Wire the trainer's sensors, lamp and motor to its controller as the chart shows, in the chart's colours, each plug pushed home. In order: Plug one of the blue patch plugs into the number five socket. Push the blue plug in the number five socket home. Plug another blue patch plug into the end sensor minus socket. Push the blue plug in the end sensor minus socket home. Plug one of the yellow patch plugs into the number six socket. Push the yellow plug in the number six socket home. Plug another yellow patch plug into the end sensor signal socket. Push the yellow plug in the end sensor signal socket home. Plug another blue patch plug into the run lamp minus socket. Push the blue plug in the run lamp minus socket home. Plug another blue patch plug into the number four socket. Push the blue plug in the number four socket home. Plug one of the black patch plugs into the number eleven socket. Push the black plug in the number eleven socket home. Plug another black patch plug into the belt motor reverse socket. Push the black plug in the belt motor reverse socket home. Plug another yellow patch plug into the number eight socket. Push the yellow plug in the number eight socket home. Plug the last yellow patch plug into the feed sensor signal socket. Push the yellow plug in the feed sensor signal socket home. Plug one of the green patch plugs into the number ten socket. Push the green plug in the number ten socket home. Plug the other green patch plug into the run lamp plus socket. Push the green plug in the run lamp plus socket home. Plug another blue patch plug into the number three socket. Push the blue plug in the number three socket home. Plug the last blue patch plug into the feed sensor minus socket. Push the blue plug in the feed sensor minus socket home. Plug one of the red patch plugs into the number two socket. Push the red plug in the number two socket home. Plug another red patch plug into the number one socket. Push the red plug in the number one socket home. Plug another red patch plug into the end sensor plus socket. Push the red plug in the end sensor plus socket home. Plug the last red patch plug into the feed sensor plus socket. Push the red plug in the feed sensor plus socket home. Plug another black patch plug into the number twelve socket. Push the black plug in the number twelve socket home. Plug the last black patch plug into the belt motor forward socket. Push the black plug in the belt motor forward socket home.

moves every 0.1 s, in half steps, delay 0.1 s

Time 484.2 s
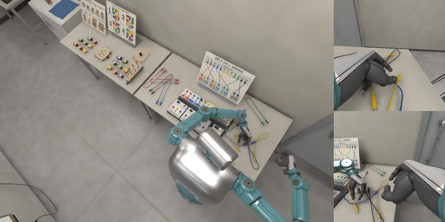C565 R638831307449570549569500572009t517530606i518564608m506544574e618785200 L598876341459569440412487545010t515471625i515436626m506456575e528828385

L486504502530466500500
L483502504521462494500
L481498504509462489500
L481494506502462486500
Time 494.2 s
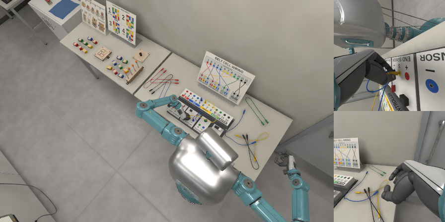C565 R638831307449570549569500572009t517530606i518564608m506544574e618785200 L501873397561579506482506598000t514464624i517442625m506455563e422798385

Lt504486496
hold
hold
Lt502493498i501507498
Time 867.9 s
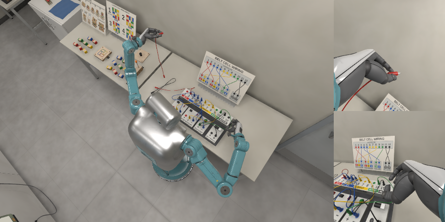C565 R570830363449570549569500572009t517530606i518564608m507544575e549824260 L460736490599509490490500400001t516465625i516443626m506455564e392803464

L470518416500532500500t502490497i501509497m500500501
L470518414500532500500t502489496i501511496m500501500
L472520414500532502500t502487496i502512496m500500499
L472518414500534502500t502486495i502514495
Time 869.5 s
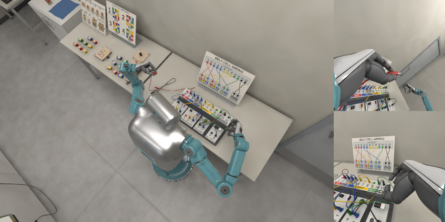C565 R570830363449570549569500572009t517530606i518564608m507544575e549824260 L451770438572508431431501428000t516464625i517443626m506455563e403840453

L559576515511500509500e531554459
L543562515520502515500e504524480
L540562517532504522500e469506490
L548574520539504527500e466500496
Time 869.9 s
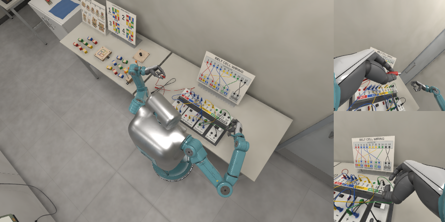C565 R570830363449570549569500572009t517530606i518564608m507544575e549824260 L461784441570520432430503429000t516464625i517443626m506455563e407847447

L554580521545504530500
L556580521547504530500
L554576521549504532500
L550570518550504534500
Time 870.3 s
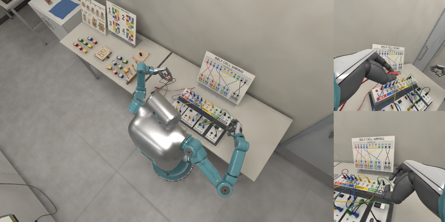C565 R570830363449570549570500572009t517530606i518564608m507544575e549824260 L472802445559555441426509434000t516464625i517443626m506455563e402847447

L548566516551504532500
L549564514551504532500
L547562512551504532500e522476521
L543560511551504532500e528478519
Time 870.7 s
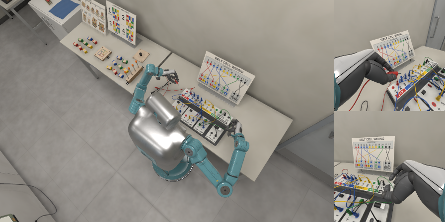C565 R570830363449570549569500572009t517530606i518564608m507544575e549824260 L481817450540585464420513441000t516464625i517443626m506455563e403842451

L543562511549504532500t503484495
L543564511549504532500
L543568511549506532500
L543574511549506532500
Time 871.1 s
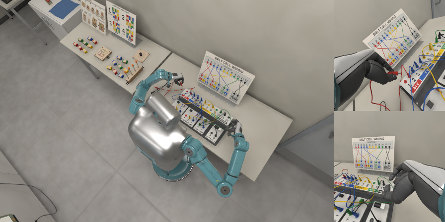C565 R570830363449570549569500572009t517530606i518564608m507544575e549824260 L490833454513599500414511450000t516465625i517443626m506455563e411837455

L543584511549506532500
L541590509549506532500
L537592508543506529500
L531590508537506525500
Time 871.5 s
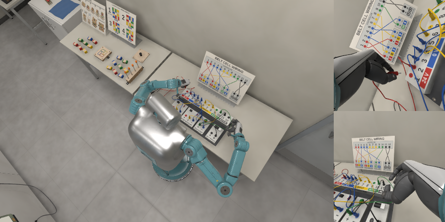C565 R570830363449570549569500572009t517530606i518564608m507544575e549824260 L497849457492595530410506456000t516465625i517443626m506455563e417838454

L522576505528504517500
L512556501521504513500
L506530499
L502510500t502488496i500512496
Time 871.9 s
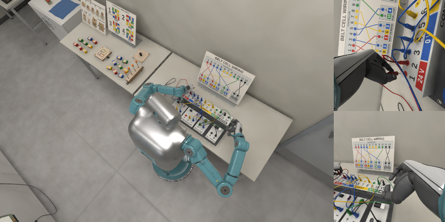C565 R570830363449570549569500572009t517530606i518564608m507544575e549824260 L500864459482586548408503460000t516465625i517443626m506455563e422842451

Lt499492498i500509497
hold
L500500500m500500501
hold
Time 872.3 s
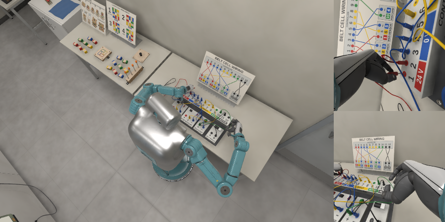C565 R570830363449570549569500572009t517530606i518564608m507544575e549824260 L500864459482586547408503460001t515465625i516443626m506455563e421842451

hold
hold
L498510498510494499500
L496518498518490500500
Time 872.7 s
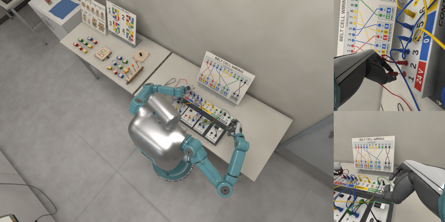C565 R570830363449570549569500572009t517530606i518564608m507544575e549824260 L500865459481585549409504458001t515465625i516443626m506455564e422842450

L498518496514492502500t501490497i501510497
L500512498t501491497i501509497
L500512500
L500512502
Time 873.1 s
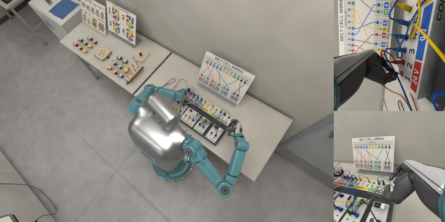C565 R570830363449570549569500572009t517530606i518564608m507544575e549824260 L500867458479582554411506456001t515465625i516443626m506455564e423844449

hold
hold
hold
L498504500
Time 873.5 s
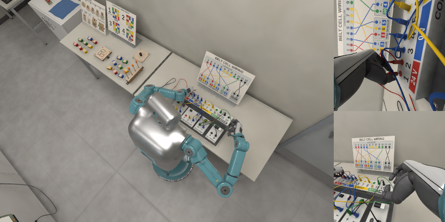C565 R570830363449570549569500572009t517530606i518564608m507544575e549824260 L500868459479582554411506456001t515465625i516443626m506455564e422844449

L498506500
L498508500t501490497i502510497
L498510500t501489497i502512496
L498510500t501487497i502513496
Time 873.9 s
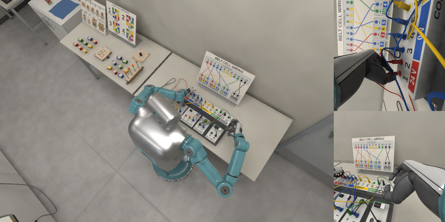C565 R570830363449570549569500572009t517530606i518564608m507544575e549824260 L500869458479582554411506456001t515465625i516443626m506455564e422845448

L498510500t502486496i503515495m500500499
L498510500t502485495i503516494
Lt503483494i503518493
hold
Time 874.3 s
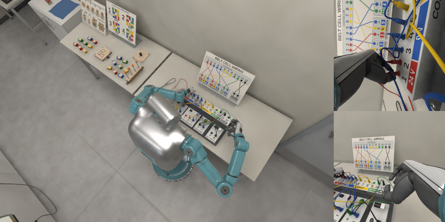C565 R570830363449570549569500572009t517530606i518564608m507544575e549824260 L500870458479582554411507456000t514464625i517443626m506455563e422845448

hold
hold
Lt502484495
Lt501490497i501511496m500500502
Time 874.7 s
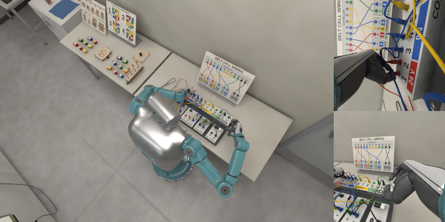C565 R570830363449570549569500572009t517530606i518564608m507544575e549824260 L500870458479582554411507456000t514464625i516443626m506455563e422845448

Lt501500498i500501498m500502507
Lt501505499i499494499m500501510
Lt501506500i499493500
Lt501506501i499494500m500500505
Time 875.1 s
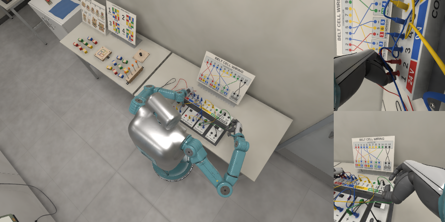C565 R570830363449570549569500572009t517530606i518564608m507544575e549824260 L500870458479582554411506456004t515467624i516440625m506457571e421845448

Lt500503501i499496500
Lt500501500
Lt500499500i500498500
L502494498i500499500
L504484498502498498500
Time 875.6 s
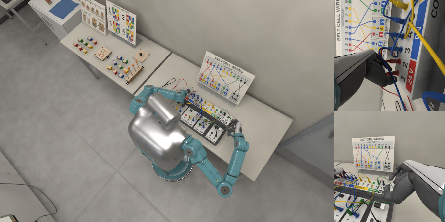C565 R570830363449570549569500572009t517530606i518564608m507544575e549824260 L500870458479582554411506456010t515471625i515434625m507457574e422845448

L505472495i500501500
L503458492
L503436490502502502500i500502500
L503422490506504503500e532466518
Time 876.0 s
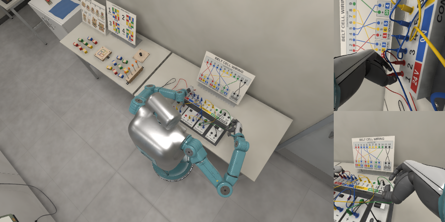C565 R570830363449570549569500572009t517530606i518564608m507544575e549824260 L500863457479581554411507455010t515470625i515435625m507457574e425843449

L501432494507506505500
L498452500507506505500
L498476502506504503500
hold
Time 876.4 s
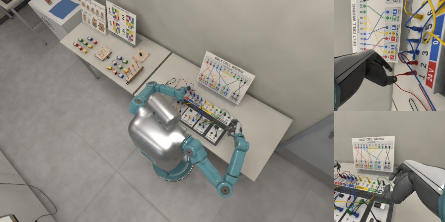C565 R570830363449570549569500572009t517530606i518564608m507544575e549824260 L500850456479578559409507459009t515470625i515436625m507457574e429838452

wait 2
Lt500502500i500497501
Lt499511502i499486503
Lt499526502i499472502
Lt500534499i500466497
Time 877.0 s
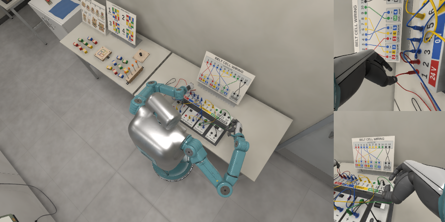C565 R570830363449570549569500572009t517530606i518564608m507544575e549824260 L500850457479577560409507459020t515477626i515427628m507457574e429838452

Lt501530496i501474495
hold
hold
hold
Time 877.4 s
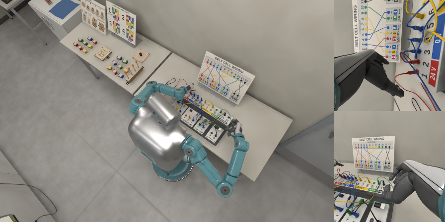C565 R570830363449570549569500572009t517530606i518564608m507544575e549824260 L500850457479577560409507459067t515510623i515400625m507457574e429838452

hold
L500500500504504502500t500490501i500503500
L502500500505508505500t500485501i500509500
L500500498509508505500t500485498i500509500
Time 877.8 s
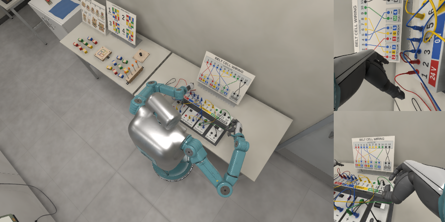C565 R570830363449570549569500572009t517530606i518564608m507544575e549824260 L500850457480576561408506461061t515506624i515403626m507457574e429837452

L500500498509508505500t500487491i500506498
L500500500511508505500t500487484i500507490
L500502500511508505500t500491486i500511483
L498502498509508505500t501490491i501510484
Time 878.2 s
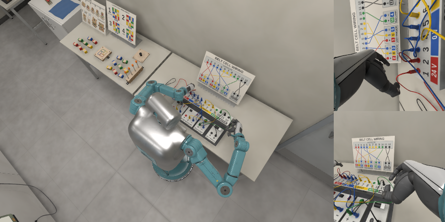C565 R570830363449570549569500572009t517530606i518564608m507544575e549824260 L501850457480571568406505467036t516487612i515416620m507457574e428836453

L498502498509508505500t501489496i501509491
L500502498511508505500t501490498i501510497
L500502498511508505500t501490500i501511500
L500500500509508505500t501494500i501507500
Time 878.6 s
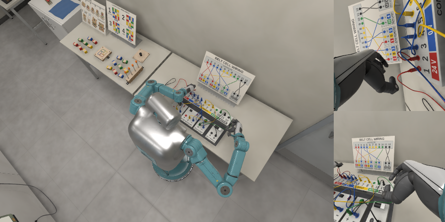C565 R570830363449570549569500572009t517530606i518564608m507544575e549824260 L501850456482564574404504473017t517475606i517429608m507457574e428836454

L500500500509508505500i501505500
L500502500509508505500t499504500
L498502498511510505500t499502499i501507498m500500498
L498502498511508505500t500501500i500501500m499500500
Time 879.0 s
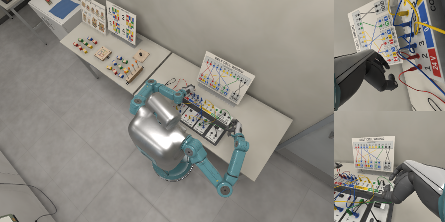C565 R570830363449570549569500572009t517530606i518564608m507544575e549824260 L501850457484558580402502479011t517472607i518436608m507457574e427835454

L500502500509508505500t501497500
L500508502t501496499i501503499m500500499
L500514504t500498500i500499500m500499500
L499524508
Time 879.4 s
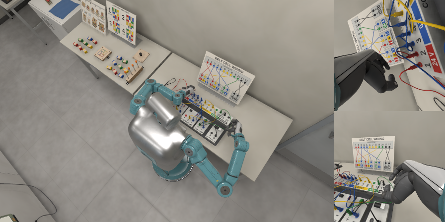C565 R570830363449570549569500572009t517530606i518564608m507544575e549824260 L500851457486553584401500484008t518470606i518438607m506457574e426835455

L499530510i499498501m500500501
L497536512
L496540514
L498542514e484506498
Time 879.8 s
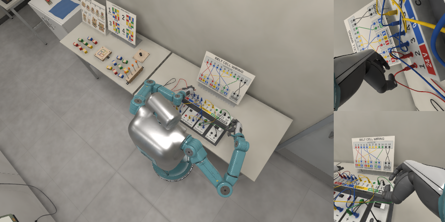C565 R570830363449570549569500572009t517530606i518564608m507544575e549824260 L500857459486553583401500484008t517470606i518437608m506456574e423837454

L499538512e486504498
L499532510e488504499
L497526508
hold
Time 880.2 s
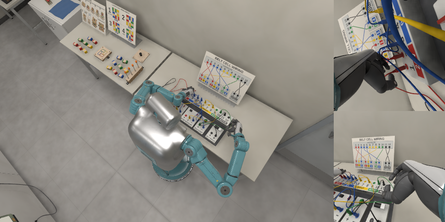C565 R570830363449570549569500572009t517530606i518564608m507544575e549824260 L500865461486553583401500484008t517470606i518437608m506457574e420838453

L500506502
L500502500
hold
hold
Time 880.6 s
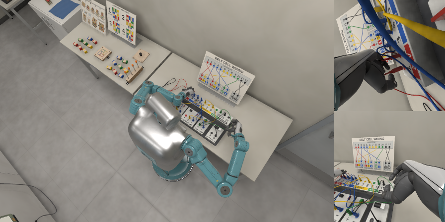C565 R570830363449570549569500572009t517530606i518564608m507544575e549824260 L500866462486554583401500484008t517470606i518437608m506457574e419838453

L500500502502500502500t500496500i500504500
Lt500495500i500505500
Li501505500
Li501505500
Li501505500
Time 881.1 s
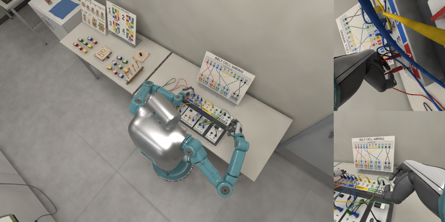C565 R570830363449570549569500572009t517530606i518564608m507544575e549824260 L500866462486553584401499484002t517465606i518441608m506457574e419838453

Lt500499500i500505500
Lt500498500i500506500
L498502500t500497500i500506499
L498504500t500501500i500502499
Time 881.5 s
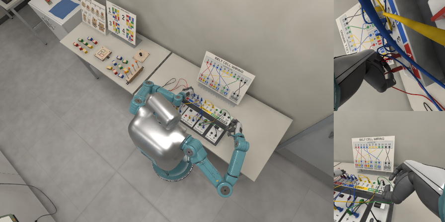C565 R570830363449570549569500572009t517530606i518564608m507544575e549824260 L500866462486553584401499484000t517464607i519445609m506457574e420838453

L496506500t501496497i501505496m500500499
L496510500t501491495i502510494m500500497
L496512500t502489494i503512493
Lm500500497
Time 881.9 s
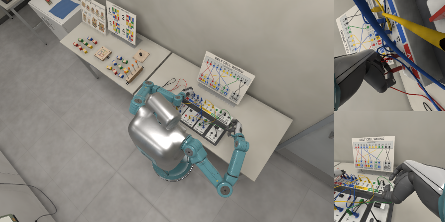C565 R570830363449570549569500572009t517530606i518564608m507544575e549824260 L499866462486553584401500484000t517463606i519446608m506457573e419839453

Lm500500497
Lm500500497
Lm500500497
Lm500500497
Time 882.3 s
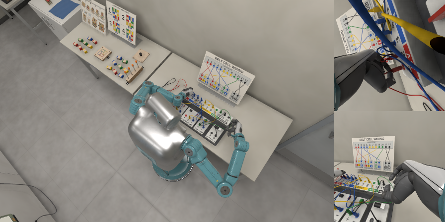C565 R570830363449570549569500572009t517530606i518564608m507544575e549824260 L499867462486553584401500484000t518463605i519447608m506457568e419839453

L498512502
L498514504m500500497
L496518502
L496520502
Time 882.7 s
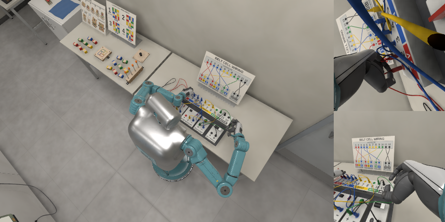C565 R570830363449570549569500572009t517530606i518564608m507544575e549824260 L500867462486553584401500484000t517463605i519447608m506456565e419839453

L496520502m500499498
hold
hold
hold
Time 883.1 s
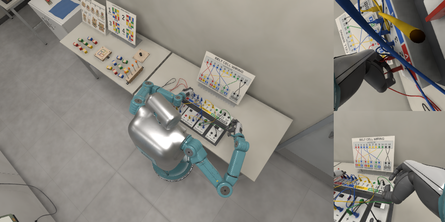C565 R570830363449570549569500572009t517530606i518564608m507544575e549824260 L500868462486553584401500484000t517463605i519447608m506456563e419839453

L496514500
L494516499
L494518499
L494520499
hold
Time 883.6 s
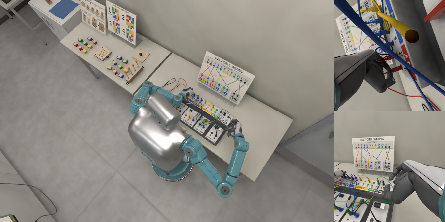C565 R570830363449570549569500572009t517530606i518564608m507544575e549824260 L499868462487553584401501484000t517462605i519447608m506455563e418839453

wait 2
L498510500t501492496i502509495m500500501
L500502500502500502500t501499500i501501498m500501504
L500498500502500500500t500506502i499491500m500501509
L500492498t500508501i499488500m500501506
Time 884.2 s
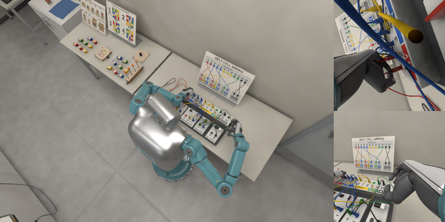C565 R570830363449570549569500572009t517530606i518564608m507544575e549824260 L500868462486553584401500483000t517463606i519447608m506456564e419839453

L501480492t500509501i498489501m500500506
L501468488t500505500i499492500m500500504
L504460484t500501500i499495500
L504458482i499500500
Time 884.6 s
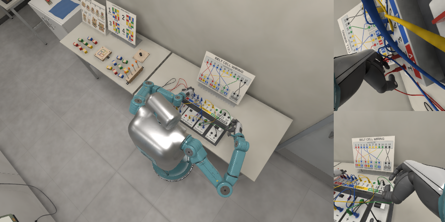C565 R570830363449570549569500572009t517530606i518564608m507544575e549824260 L500864461486553584401501484012t518472607i517434608m506457572e420839453

L501472488i500503500
hold
hold
hold
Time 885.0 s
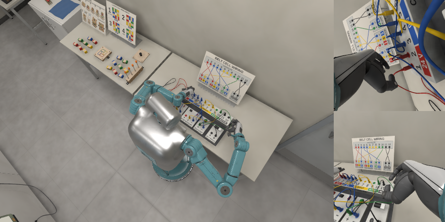C565 R570830363449570549569500572009t517530606i518564608m507544575e549824260 L500858458486552584401500484010t518471607i517435608m506457574e422838453

L504482480t500500499e520494500
L504464462498500502500t500496498i501504498m500500499
L492450467487506505500t500500499i500502499m500500501
L477446487477510509500t500496499i501505499m500500499
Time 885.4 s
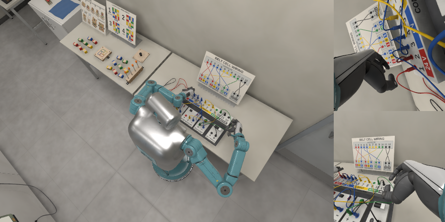C565 R570830363449570549569500572009t517530606i518564608m507544575e549824260 L501854453486554583401499484008t518469605i518437607m506457573e426837453

L463450504466512516500t500501501i500499501m500499501
L460456511459512519500
L458468513457514519500m500500501
L456478513455516519500
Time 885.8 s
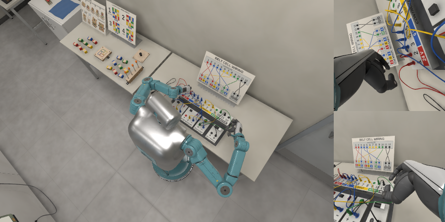C565 R570830363449570549569500572009t517530606i518564608m507544575e549824260 L492844454486574566401484497008t518470606i518436607m506456574e420830458

L452492514451516520500
L452502514447518522500
L450514514445518522500
L448522512445518520500
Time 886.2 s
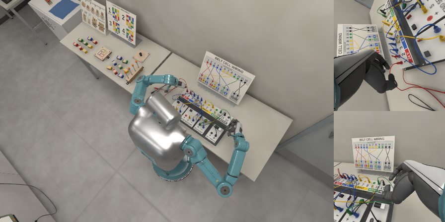C565 R570830363449570549569500572009t517530606i518564608m507544575e549824260 L481844455481591537405473518009t518470606i518436607m506457574e408827460

L448532512445520520500
L446542512445520520500
L446552512445520520500
L444558511445520520500
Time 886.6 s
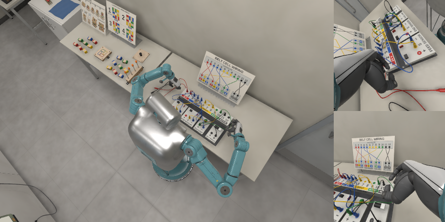C565 R570830363449570549569500572009t517530606i518564608m507544575e549824260 L470853456472596502414473543009t518470606i518436607m506457574e400828459

L440568511445520520500e483508494
L439576509447520520500e488502497
L437584507448522518500e500500500
L437588505448522518500e516500502
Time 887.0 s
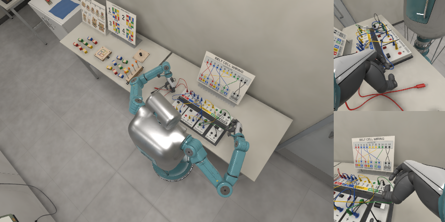C565 R570830363449570549569500572009t517530606i518564608m507544575e549824260 L456868457457586471425484564009t518470606i518436607m506457574e398830458

L443586503454518517500e530504504
L455574503462516514500e540508501
L470554500473512511500e540510499
L482534500483508508500e532508498
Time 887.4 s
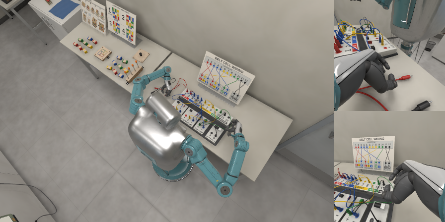C565 R570830363449570549570500572009t517530606i518564608m507544575e549824260 L446883456445569453434499575009t518470606i518436607m506457574e405831458

L492516499
L498506500
hold
L500500500500500500500
hold
